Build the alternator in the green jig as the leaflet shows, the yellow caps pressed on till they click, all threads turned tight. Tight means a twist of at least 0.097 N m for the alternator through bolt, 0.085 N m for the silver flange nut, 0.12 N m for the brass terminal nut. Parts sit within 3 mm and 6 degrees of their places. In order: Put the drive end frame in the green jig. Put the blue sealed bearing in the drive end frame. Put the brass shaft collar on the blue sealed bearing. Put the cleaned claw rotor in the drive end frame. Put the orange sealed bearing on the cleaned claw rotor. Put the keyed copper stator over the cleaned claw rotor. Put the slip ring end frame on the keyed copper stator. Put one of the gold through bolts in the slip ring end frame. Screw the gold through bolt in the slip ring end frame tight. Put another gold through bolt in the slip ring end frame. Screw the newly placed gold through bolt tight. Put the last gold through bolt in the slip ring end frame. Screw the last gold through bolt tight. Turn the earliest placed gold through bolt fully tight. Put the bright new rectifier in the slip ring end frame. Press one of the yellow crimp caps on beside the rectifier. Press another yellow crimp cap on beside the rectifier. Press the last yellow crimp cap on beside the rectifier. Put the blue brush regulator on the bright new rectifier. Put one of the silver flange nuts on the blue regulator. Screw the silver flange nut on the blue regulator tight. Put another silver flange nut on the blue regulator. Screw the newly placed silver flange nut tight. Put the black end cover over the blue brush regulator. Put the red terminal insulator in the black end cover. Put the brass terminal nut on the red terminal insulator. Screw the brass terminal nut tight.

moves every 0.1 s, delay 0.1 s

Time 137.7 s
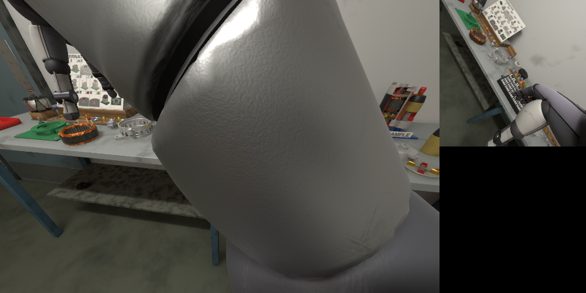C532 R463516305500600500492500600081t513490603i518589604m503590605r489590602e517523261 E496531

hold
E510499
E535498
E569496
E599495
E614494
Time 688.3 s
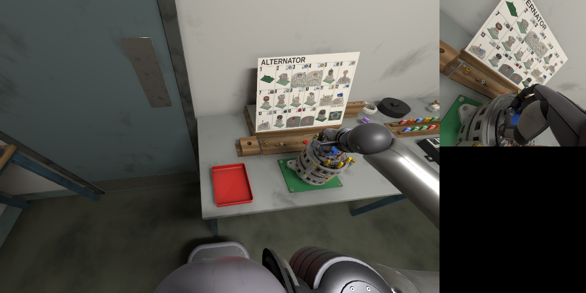C555 R589614328500600500528500596010t514523590i515555592m505536561r491534554e613578237 E494554

R499500500499453500500
R499499500500445500500r500500501
R499499501501442500500
R499499501501441500500
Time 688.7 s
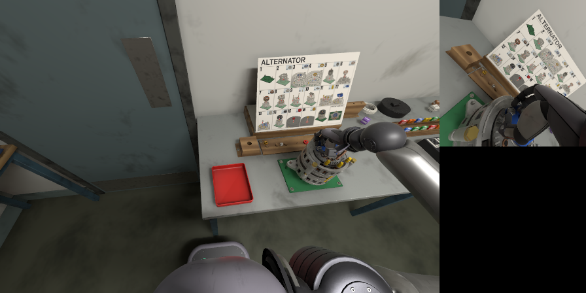C555 R588614328500600498487502599009t515524590i515555592m505536562r492534555e613578235 E494554

R499499502501440500500
R498499501501440500500
R498499501501453501500
R498498500501471501500
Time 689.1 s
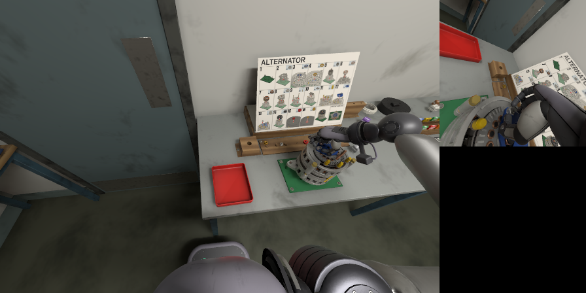C555 R588614328501600499430501571009t515524590i515555592m505536563r492534556e613578241 E494554

R498498500
hold
hold
hold
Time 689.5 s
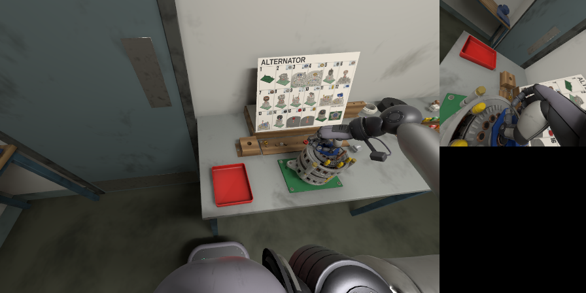C555 R588614328500600500414500551009t515524590i515555592m505536563r492534556e613577246 E494554

hold
R500500500500501499500
R500500500500502499500t500504500i500496500
Ri500495500
Rt500504500i500495500
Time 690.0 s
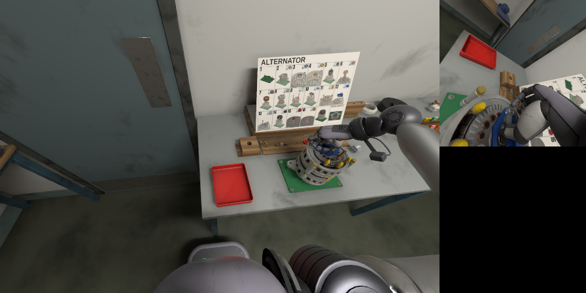C555 R588614328501600500415500552007t515525590i515553592m505536563r492534556e613577245 E494554

Rt500498500i501495500
Ri501495500
Rt501508495i502490494m500500499r500500499
Rt502517491i503485489m500500497r500500497
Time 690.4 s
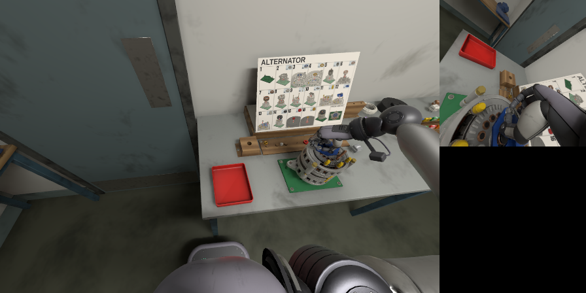C555 R588614328501600500415500553005t515525590i516549592m505536563r492534556e613577245 E494554

hold
R500499499500502500500t502517492i504484489m500500497
R499499500500508500500m500500497r500500498
R499499500500514500500r500500498
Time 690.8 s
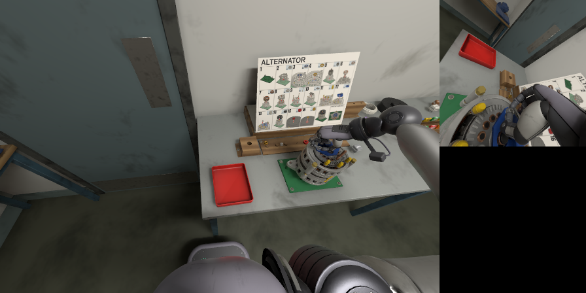C555 R588614328501600500415500553003t515527590i515549592m505537559r492534553e613577245 E494554

R500500500500520500500m500500497r500500498
R500500500500522500500r500500498
R500500500500523500500m500500497r500500498
R500500500500523500500t504520488i505481485r500500498
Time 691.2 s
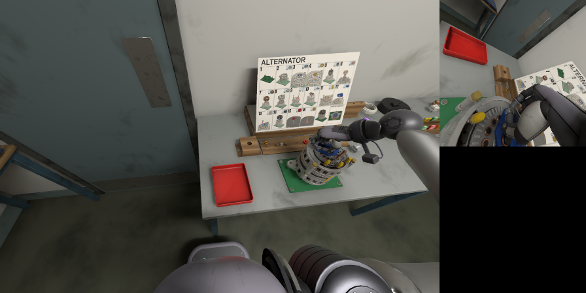C555 R588614328501600500428501570003t513527590i515549592m506537556r492534550e614578242 E494554

R500500500500524500500t504518490i504482487m500500498r500501498
R500500500500523500500t505522487i505480484m500501498r500501498
R500500500500519500500t506525483i506477480
R500500500500514500500t507527480i506475477r500501499
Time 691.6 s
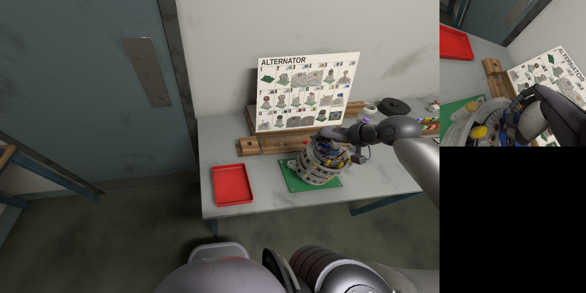C555 R589614328501600500448501586003t511527590i516549592m506537553r492535548e614579238 E494554

R500500500500510500500t508529476i507473473
R500500500500509500500t509531473i508472470
R500500500500508500500
R499500500500508500500i508471469
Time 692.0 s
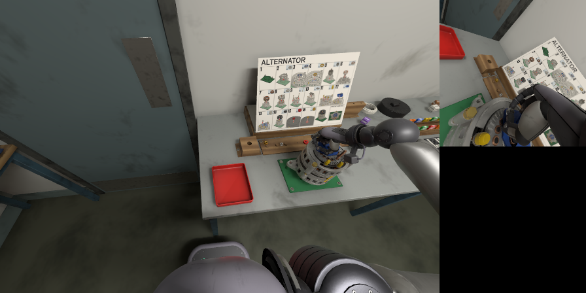C555 R589614328500600500459500591002t511529590i516549592m506538553r492536547e613579236 E494554

R499500501500508500500
R499500501500508500500
R499500501500508500500
R499500501500508499500
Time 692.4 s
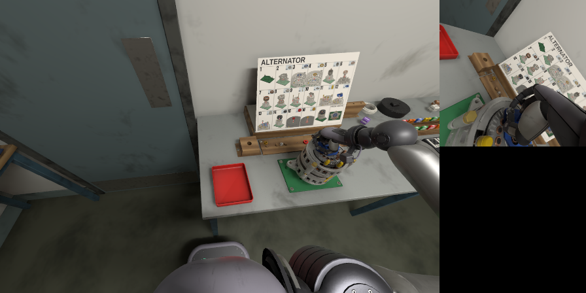C555 R588614328500600500467500594002t511529590i516550592m506538553r492536547e613579235 E494554

R499500501500500500500
hold
hold
hold
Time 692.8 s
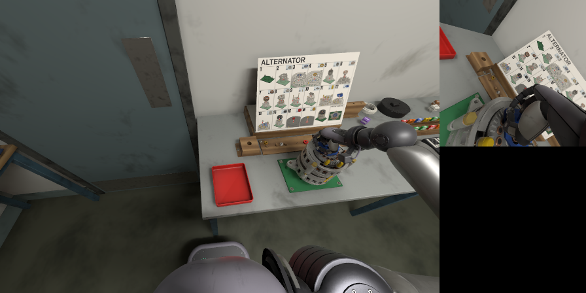C555 R588614328500600501469499595002t512529590i516550592m506538553r492536547e613579235 E494554

hold
Rt509528477i507472473
Rt504515491i502484490
Rt500499500i500500501
Rt500498500i500502500
Rt499497500i499504500
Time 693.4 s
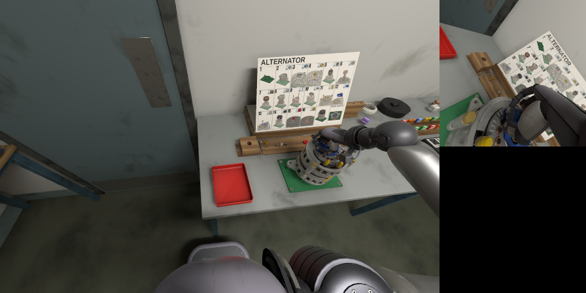C555 R589614328500600501468499595002t512529590i517550592m506538553r492536547e613579235 E494554

Rt500497500i499505500
Rt501495500i499504500m500499503r500499503
Rt502496500m500500505r500498505
Rt502499500i499500499m500500506r500498505
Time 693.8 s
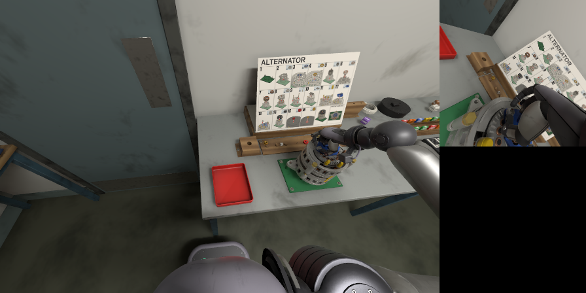C555 R588614328500600501468499595009t512525590i515555592m506537553r492536548e613579235 E494554

Rt502501500m500500505r500499505
R499499500m500500504
R499487500m500499503r500500503
R499470500t500499500i500502500
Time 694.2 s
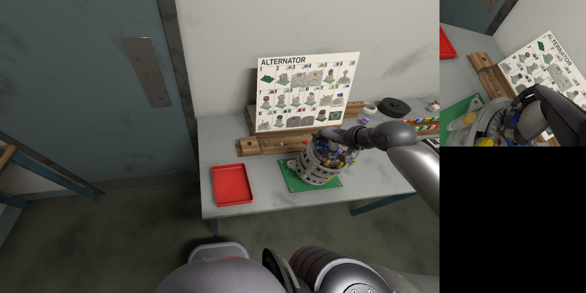C555 R588614328500600500468500595010t514523590i514555592m506537560r492534554e613579235 E494554

R495464509500508500500
R491469522500520500500m500500501
R486486534500532500500
R484502542500538499500
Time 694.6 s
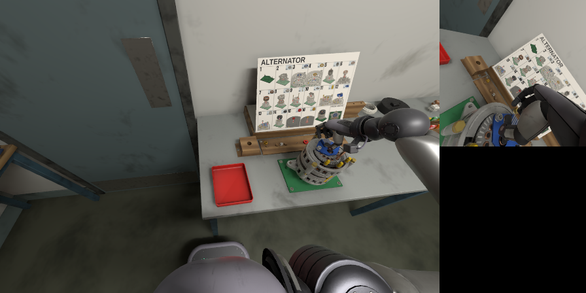C555 R588605331500600500475500597011t514523590i514556592m506536562r492534555e613578239 E494554

R483522543500539499500
R484539541500538500500
R485552538501536500500
R487560535501534500500
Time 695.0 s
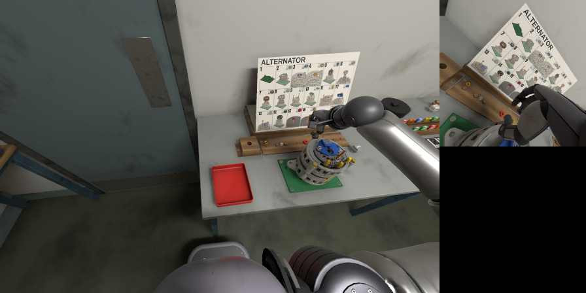C555 R583609344500600499517501599011t514523590i514557592m506536562r492534556e612574254 E494554

R487563533501532500500
R487565532501531500500
R488561528501527500500e474512550
R490556524501523499500e474515544
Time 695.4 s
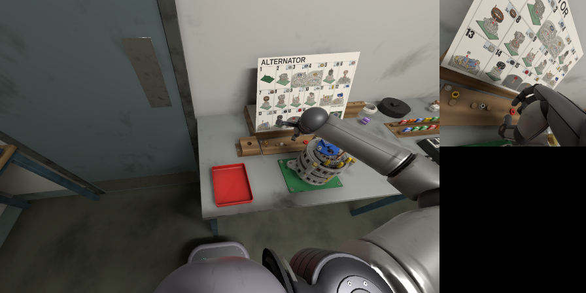C555 R579629355500600499551501586011t514523590i514557592m506536562r492534556e607574271 E494554

R493541515501516500500e481514529
R496523508
hold
hold
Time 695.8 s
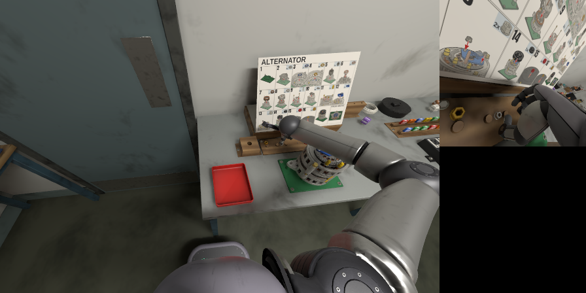C555 R576644361500600499568500573011t514523590i514557592m506536562r492534556e600578282 E494554

hold
hold
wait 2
R500498499
hold
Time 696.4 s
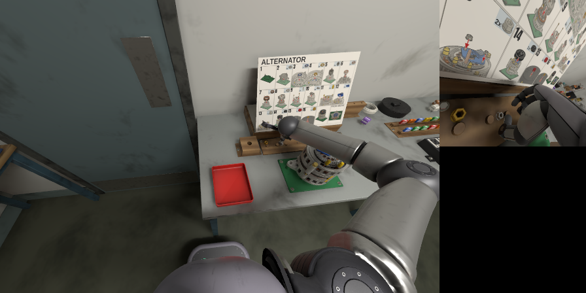C555 R576645361500600500569500573011t514523590i514557592m506536562r492534556e600578283 E494554

hold
hold
R499510498500503499500
R500521498500506499500
R500526498
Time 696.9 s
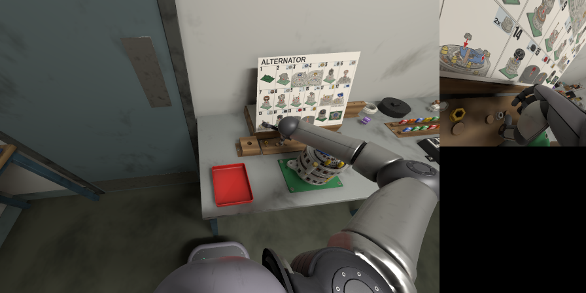C555 R577646361500600500570500572011t514523590i514557592m506536562r492534556e600578283 E494554

R500524499500504500500
R499515499
hold
hold
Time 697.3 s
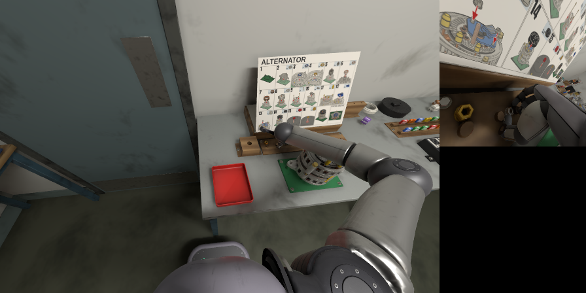C555 R577653361501600500573500569011t514523590i514557592m506536562r492534556e598581285 E494554

Rt501503501i500496500
Rt501504501i500495500
hold
Rt501503500i501495500
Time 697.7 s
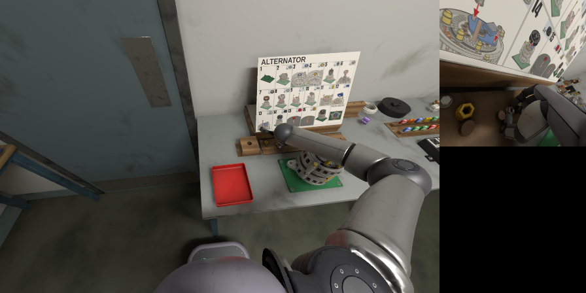C555 R577654361500600500573500569007t514525591i515553592m506536562r492534556e597581285 E494554

Ri501495500
Ri501495500
Rt501499499i500499499
Rt501502498i500498498m500500498r500500498
